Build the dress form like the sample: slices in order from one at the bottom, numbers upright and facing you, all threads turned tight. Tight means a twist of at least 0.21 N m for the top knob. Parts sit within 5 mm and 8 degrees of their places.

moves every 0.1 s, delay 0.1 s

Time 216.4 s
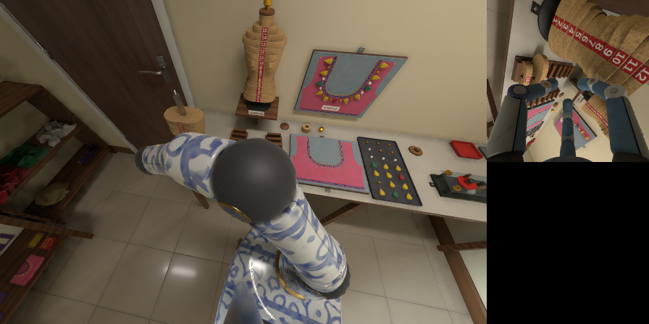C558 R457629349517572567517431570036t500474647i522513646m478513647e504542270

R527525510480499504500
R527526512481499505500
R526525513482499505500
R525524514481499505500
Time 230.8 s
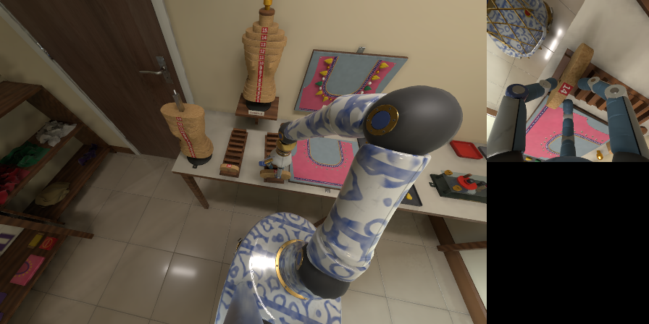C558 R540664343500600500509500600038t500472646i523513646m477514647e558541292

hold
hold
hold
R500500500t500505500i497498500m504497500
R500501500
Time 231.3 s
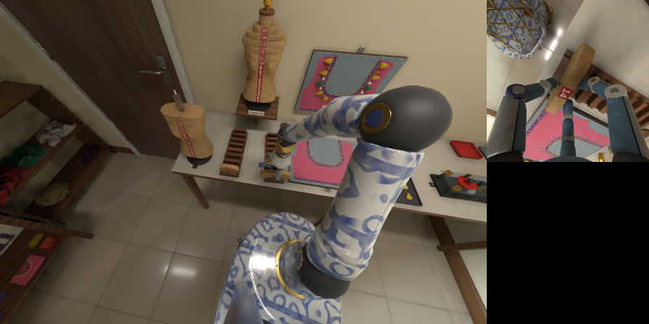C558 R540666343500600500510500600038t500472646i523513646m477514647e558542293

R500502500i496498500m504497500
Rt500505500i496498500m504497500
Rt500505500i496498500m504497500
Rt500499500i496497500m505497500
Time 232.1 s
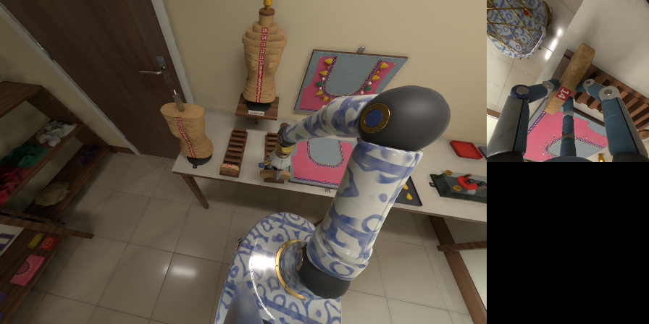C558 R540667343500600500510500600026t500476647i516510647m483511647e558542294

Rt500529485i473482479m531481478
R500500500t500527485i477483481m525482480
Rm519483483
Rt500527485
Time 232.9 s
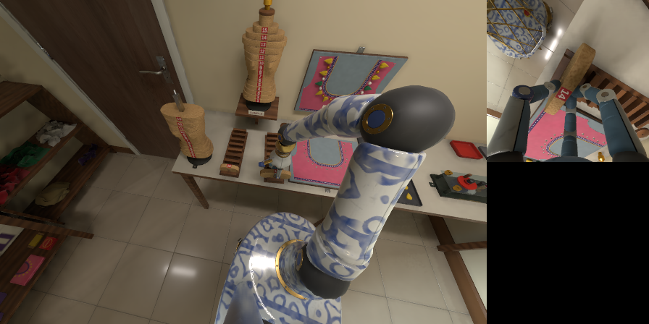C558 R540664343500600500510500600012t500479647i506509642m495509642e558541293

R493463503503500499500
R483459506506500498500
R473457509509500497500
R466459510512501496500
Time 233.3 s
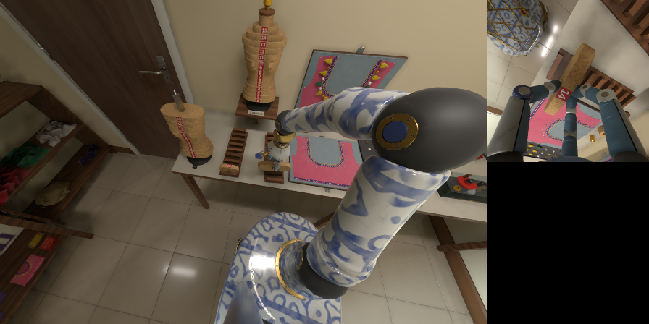C558 R534648345502600507510493599012t500479647i506509642m495509642e554535282

R464461510513501496500
R462463510514501497500
R461464510515501497500
R461463509515501497500
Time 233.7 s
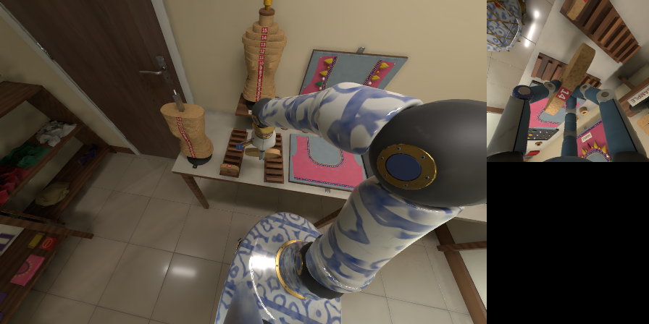C558 R518631350508596527510472595012t500479647i506509642m495509642e546531271

R463463508515501497500
R464462507515500497500
R464461506515500498500
R465460505516500499500
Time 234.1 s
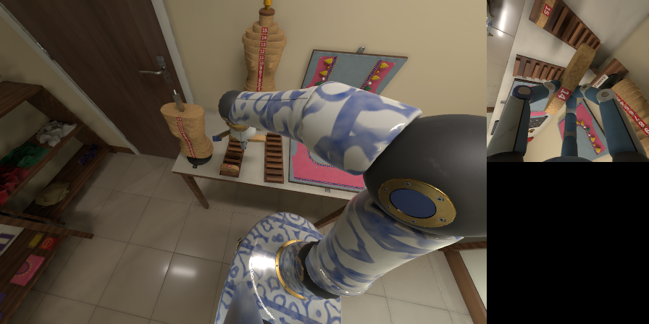C558 R500611354514585550510448585012t500479647i506509642m495509642e540529264

R465460505516500499500
R465460504516500498500
R465461505517500498500
R464463505519499499500
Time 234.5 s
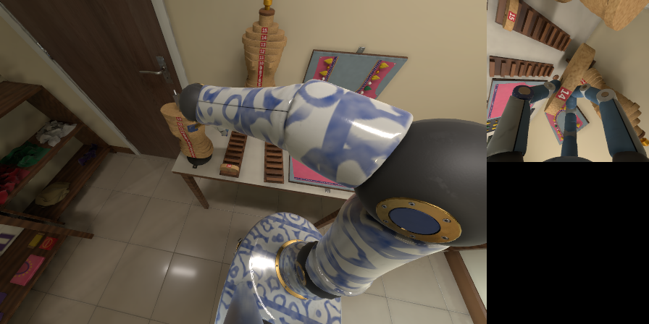C558 R487596357515572567508431572012t500479647i506509642m495509642e538529264

R464465505519499499500
R464470506519500498500
R464476508519500498500
R463482510519499498500
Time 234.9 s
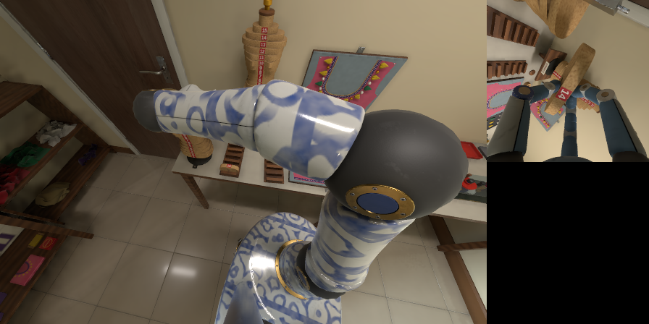C558 R471580360516551585507414550012t500479647i506509642m495509642e532531269

R464487511519499497500e474515526
R463494512520500497500
R462500514520500497500
R461506516518499497500
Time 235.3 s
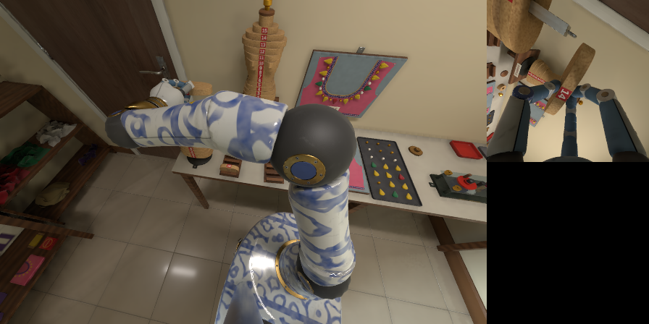C558 R455574365518524595504403524012t500479647i506509642m495509642e520538279

R464510517516499497500
R473511514513499497500
R482509509509499498500
R491505505505499499500
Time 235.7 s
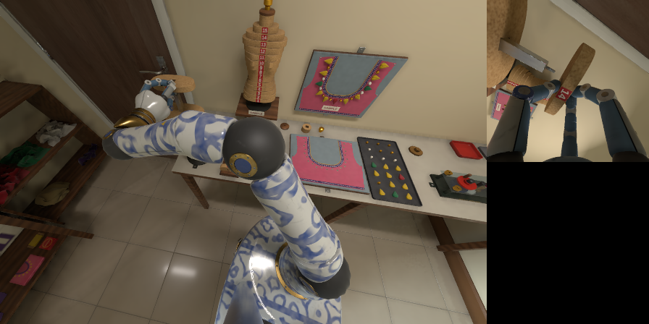C558 R441577371518503598500400503012t500479647i506509642m495509642e505550287

hold
hold
hold
hold
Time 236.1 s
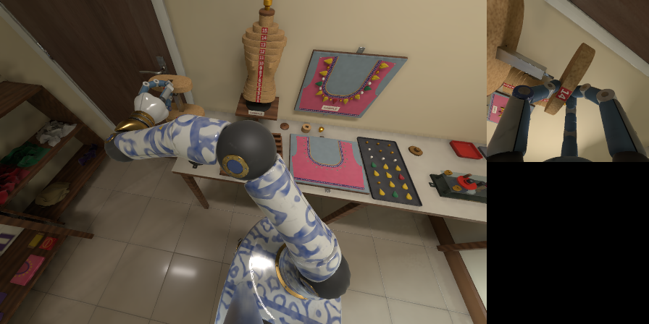C558 R439578372517500599500400500012t500479647i506509642m495509642e502552288

hold
R501500500
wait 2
R501506501498501501500
R501512502496501502500
R501515502497501502500
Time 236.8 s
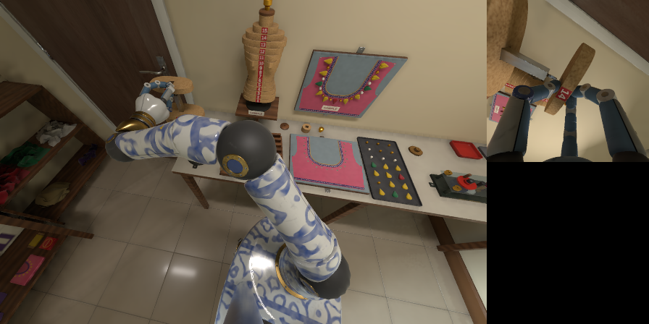C558 R440581373518503598501400503012t500479647i506509642m495509642e502553289

R501516501498501501500
R500515501
R500514500
R501513500
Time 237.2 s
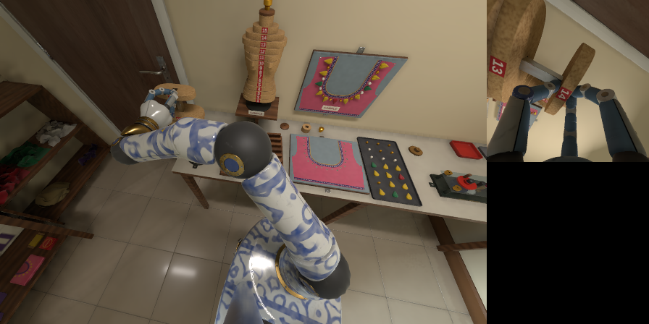C558 R440586373519505598502400504012t500480646i506509642m495509642e501555290

R501512500
hold
R500501500
hold
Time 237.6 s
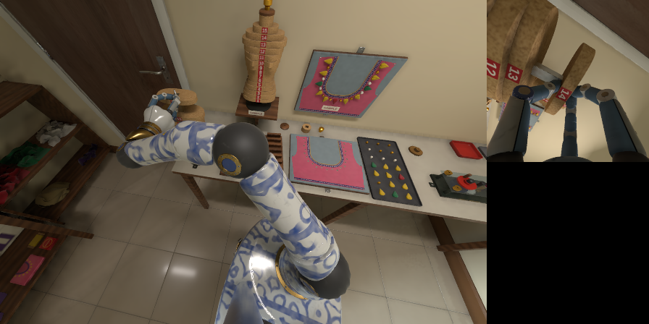C558 R440591373519505598502400505012t500479646i506509642m496509642e500556291

R500500500
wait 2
R500500500t500521490i485487489m515487489
R500501500t500507497i495495497m505495497
Rt500499500i501500500m499500500
Rt500499500i501501500m499501500
Rt500499500i501501500m498501500
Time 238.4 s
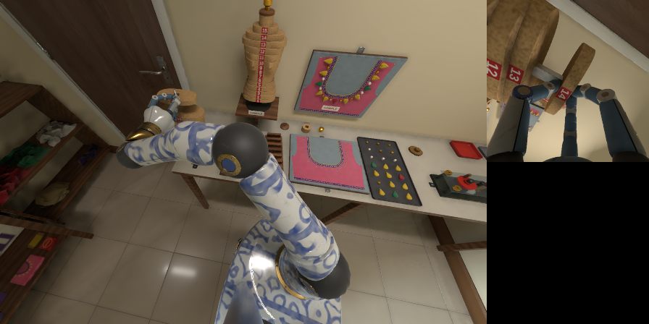C558 R440591373519505598502400505015t500477647i508510643m494510643e500556291

R501501500t500499500i502501500
R500504500501500500500t500495500i507503501m493503501
R500506500502500499500t500493499i511503502m488503502
R500508500503499498500i512502503m486503503
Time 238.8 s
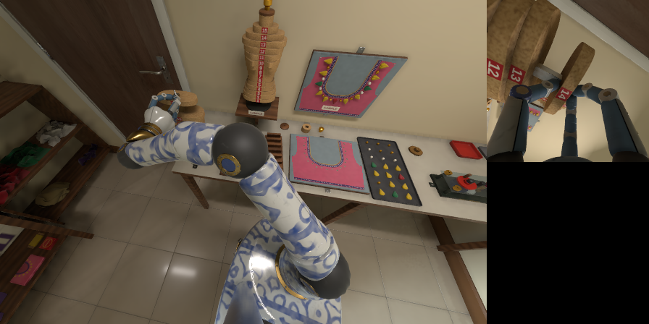C558 R440592373519504598502400504020t500475647i510511643m492511643e499557291

R500509500503499499500t500498499i509501502
R500506500502500499500t500501500m493500502
Ri503500501
hold
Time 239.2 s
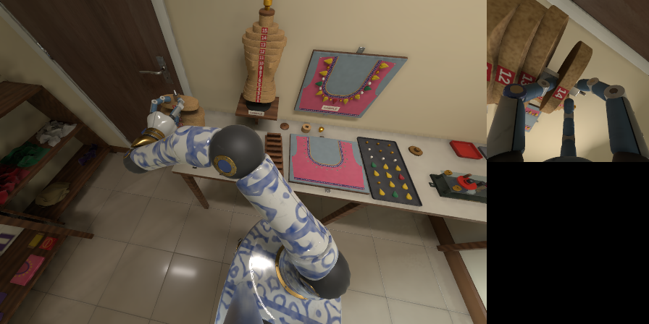C558 R440595373518500598500400500037t500471646i521513646m479514646e498558292

hold
R500500493i501500500
R498501486
R497502482
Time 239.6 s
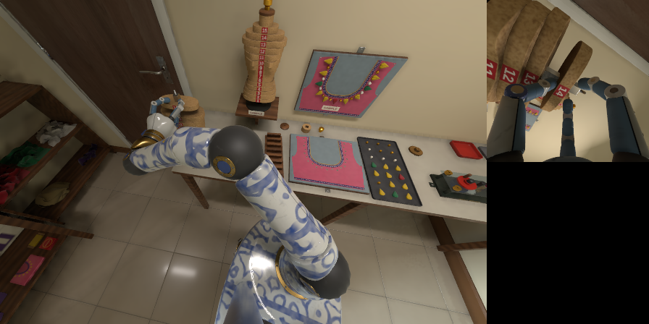C558 R440595371518500598500400500039t500471646i523513647m477513647e498558291

R498503481
R504502483498500500500
R513500487494499500500t500501500
R525499488489498500500t500502500e528476496
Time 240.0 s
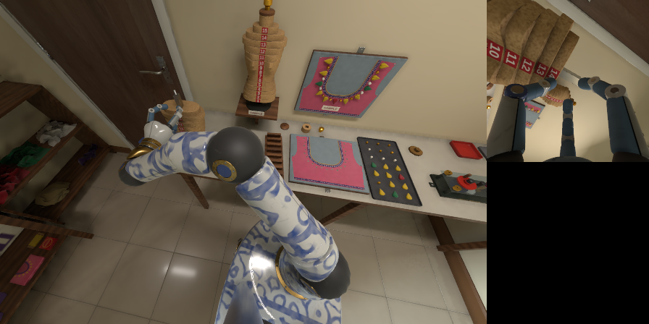C558 R441596363517504598500400504039t500471646i523513646m477513647e500554288

R533500486485497500500
R537501486483497501500
R537502486482498501500
R536505487481498501500
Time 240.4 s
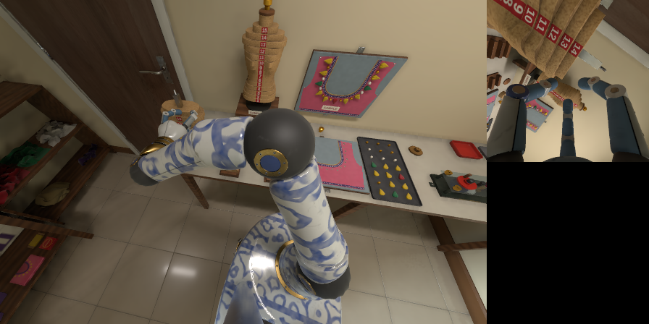C558 R454597357513524596500403524038t500473646i524513646m477513647e513543284

R534507488481498502500
R531509489481499502500
R528511490481500502500
R524514492481500502500
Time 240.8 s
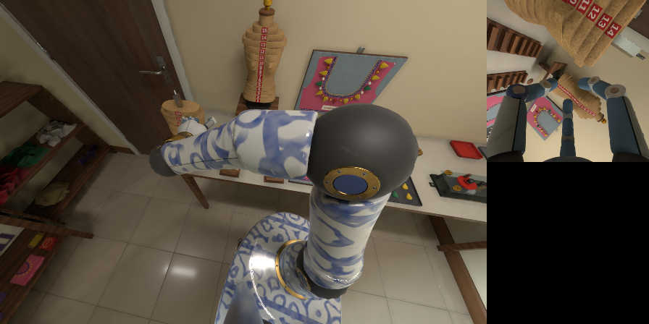C558 R470602351509552585501415552038t500473646i524513646m477513647e531532271

R522517493481500503500
R519520495481501503500
R516523496481501503500
R514526498482502503500
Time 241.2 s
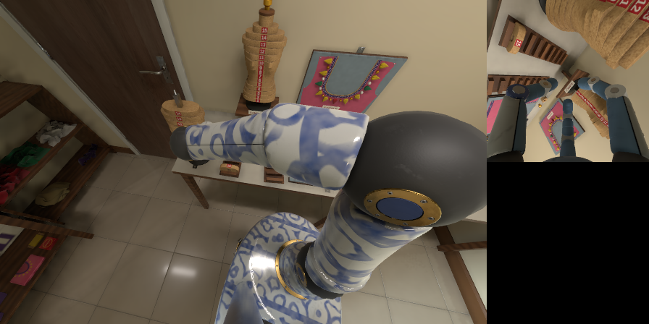C558 R477611348507572569504430572038t500473646i524513646m477513647e535530267

R513529500482502503500
R510532502482502503500
R508535504481502503500
R506539505481502503500
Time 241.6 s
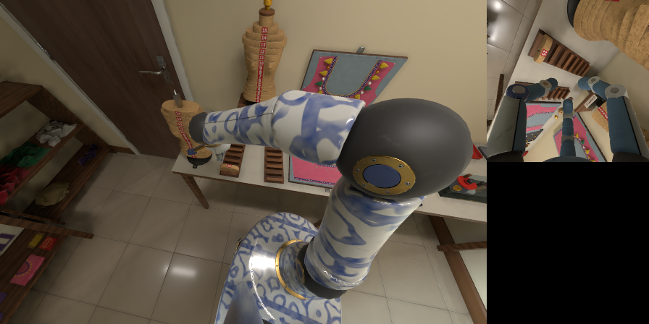C558 R482625348504588547509452587038t500473646i524513646m477513647e537532273

R505542506482502503500
R504545507482502502500e505525548
R502547507482503502500e505531550
R500548507484503502500e502534546
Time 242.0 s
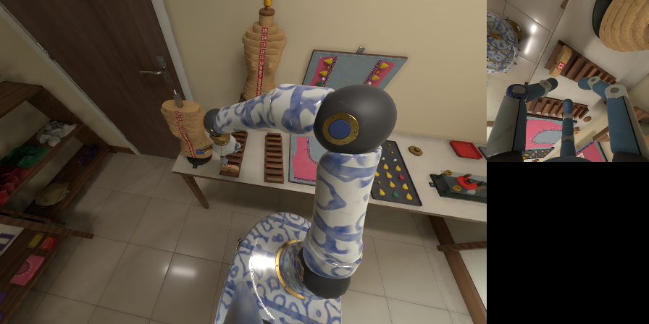C558 R484644350502598521513479597038t500473646i524513646m477513647e539540292

R500544507486503502500
R500534505489502501500
R500522503494501501500
R499510501
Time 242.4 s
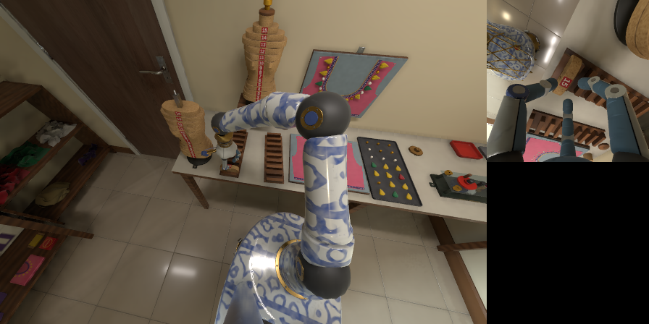C558 R484661351501600501517499598038t500473646i524513646m477513647e539554309

R500502500
R500500500500500500500
hold
hold
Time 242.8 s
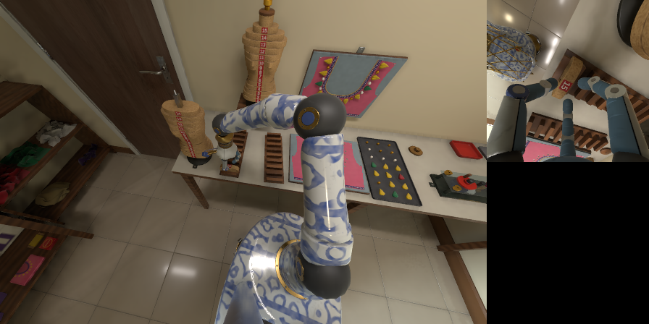C558 R484663352500600500518500598038t500473646i524513646m477513647e539557311

hold
R501505499
R501510500
R501512500
R501510500
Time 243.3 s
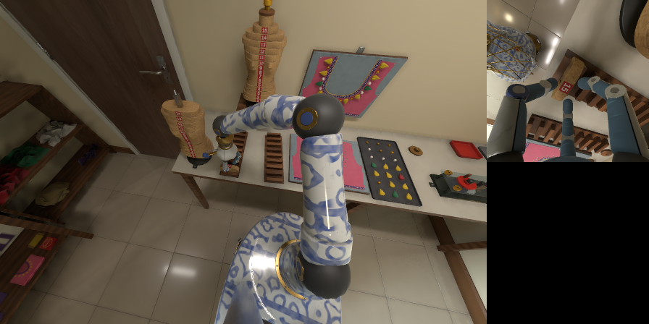C558 R484665352500600500518500598038t500473646i524513646m477513647e538558312

R500506500
hold
hold
hold
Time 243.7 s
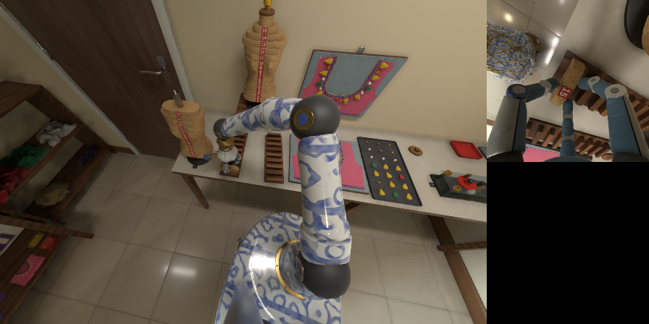C558 R484668352500600500518500598038t500473646i524513646m477513647e538559313

R500500500t500505500i496498500m504498500
R500501500
R500502500t500505500i496498500m504497500
Rt500505500i496498500m505497500
Rt500499500i496497500m500499500
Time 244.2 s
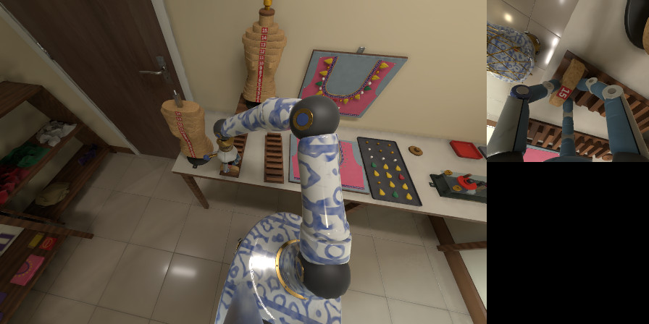C558 R484669352500600500518500598030t500478647i520512647m480512647e538559313

Rt500499500i496497500
Ri495497500
Ri495497500
Ri495496500
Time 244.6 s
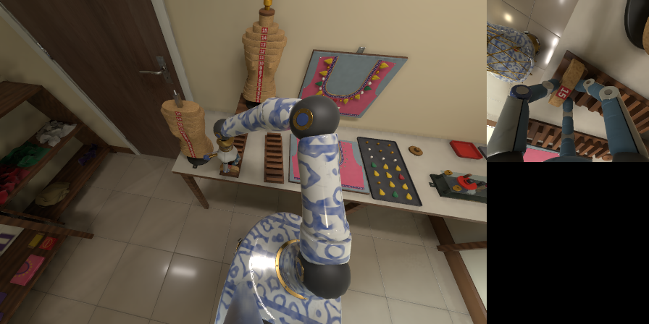C558 R484669352500600500518500598028t500476647i516510647m481511647e538559313

Ri497497500
Rt500511496i488492493m512493494
Rt500520491i478486484m524487487
Rt500527486i471481476m530483479
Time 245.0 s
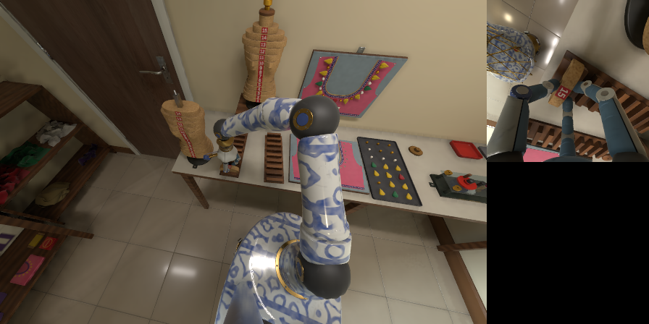C558 R484669352500600500518500598020t500477647i510509646m485509645e538559313

Rt500527485i479482481m521485484
R501498500t500528485i480483482m519485484
R501491500t500526486m519485485
R500481500
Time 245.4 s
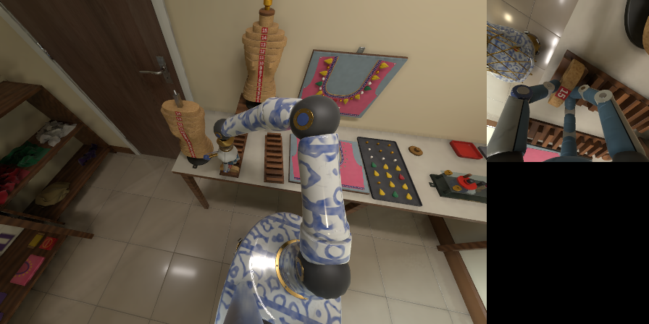C558 R484668352500600500518500598012t500479646i504509643m493509642e538559313

R499470501
R498461502502501499500
R495454502506501499500e501480480
R491449502510501498500e498477475
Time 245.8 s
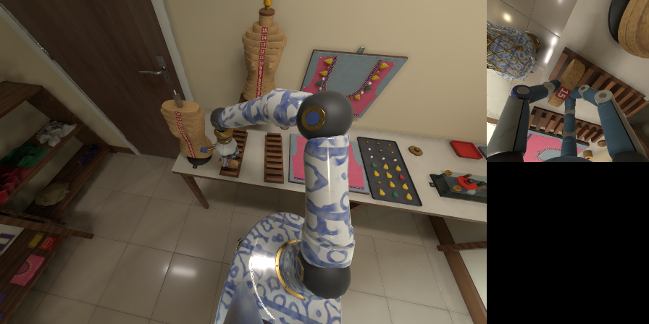C558 R483654353501600503518497598012t500479646i504509643m493509642e539553308

R488447502513502497500
R485448502516502496500
R483451501517501496500
R483453500518501497500
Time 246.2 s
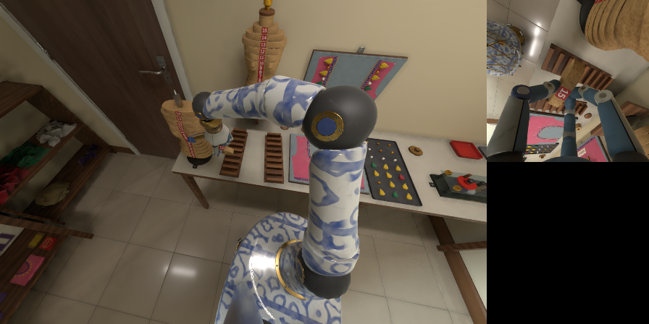C558 R477628354506596527520472594012t500479646i504509643m493509642e535541292

R482456499519501497500
R482459498519501496500
R481461497519501496500
R481463496519500497500
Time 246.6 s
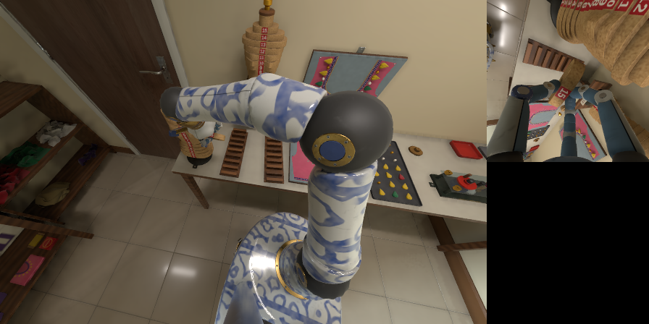C558 R469609354511584553519446582012t500479646i504509643m493509642e530536281

R480465496519500497500
R481468497518500497500
R480470499519500496500
R480471500519499496500
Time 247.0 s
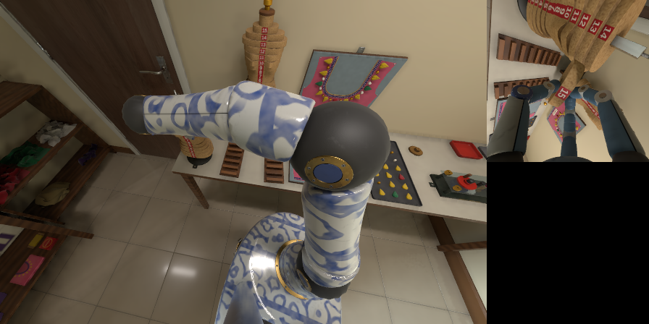C558 R462596354514568572517427566012t500479646i504509643m493509642e526535277

R480474502519499496500e485506502
R480476504519499496500
R480478508519499496500
R480481511519499495500
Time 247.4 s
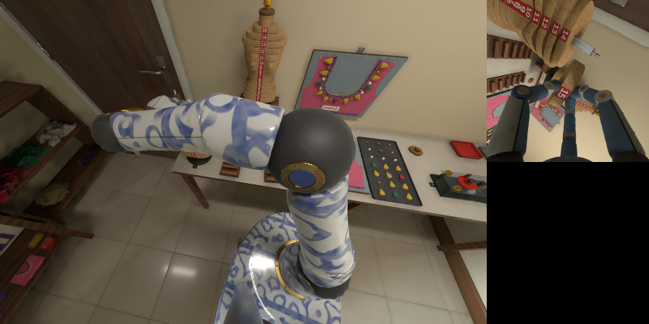C558 R453583355517544588511410543012t500479646i504509643m493509642e519537277

R481485516519500495500
R481490520518499495500
R482496525518499495500
R485502528517499496500
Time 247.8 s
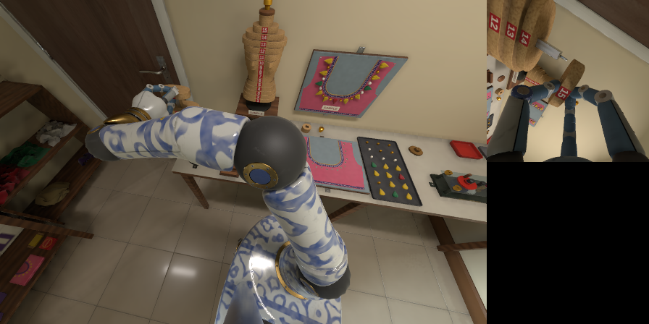C558 R443576365519514597504401514012t500479646i504509643m493509642e507546282

R489506526513499497500
R494506519508499498500
R498504511504499498500
hold
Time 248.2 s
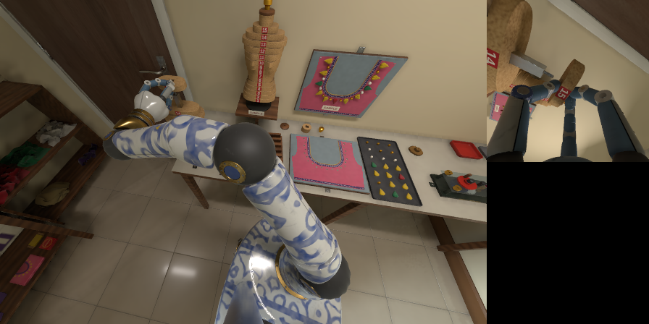C558 R440577373518501598501400501012t500479646i504509643m493509642e502551286

hold
hold
hold
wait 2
R500506500498501500500
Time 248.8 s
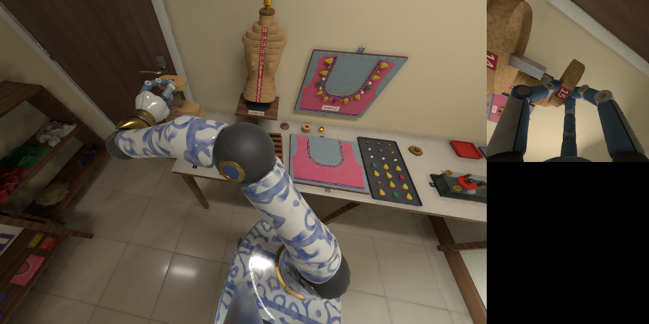C558 R440578373518500598500400500012t500479646i504509643m493509642e501552286

R499512500495501499500
R499514500496501499500
R500515500497501500500
R500516500
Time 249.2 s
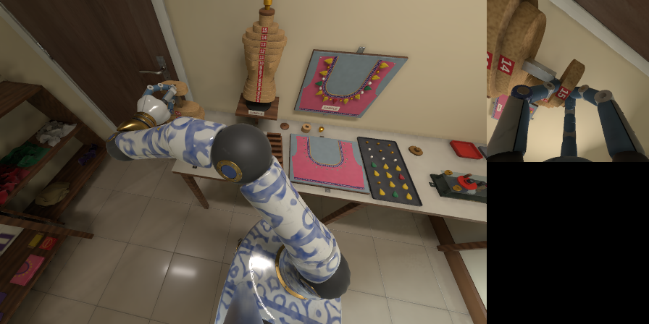C558 R440584373519506598499400506012t500479646i504509643m493509642e500553287

R500515500
R500513500
R500511500
R500507500
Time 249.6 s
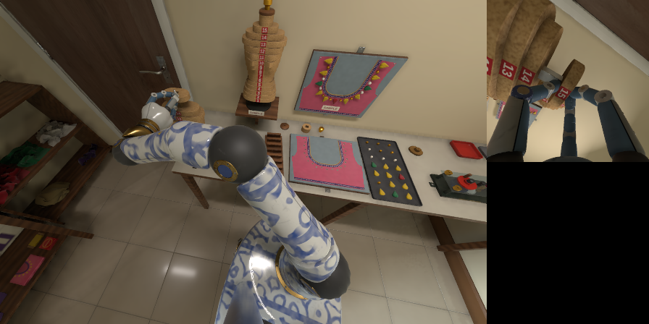C558 R439589373519506598499400506012t500479646i504509643m493509642e499555288

hold
hold
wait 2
Rt500514494i489490492m510492493
Rt500499500i499500500m501500500
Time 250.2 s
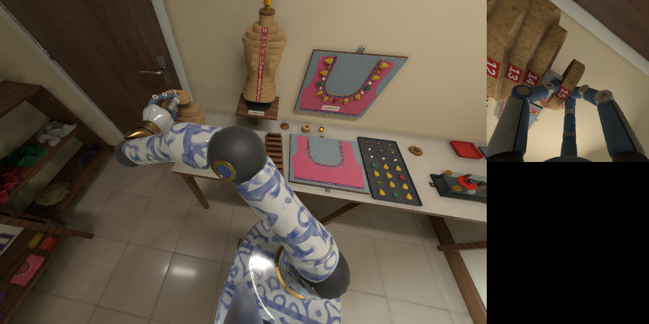C558 R439590373520506598499400506012t500479646i504509643m493509642e498556288

Ri501500500m499500500
Rt500499500i501501500m499501500
Rt500499499i502501499m499501499
Rt500498500m498501500
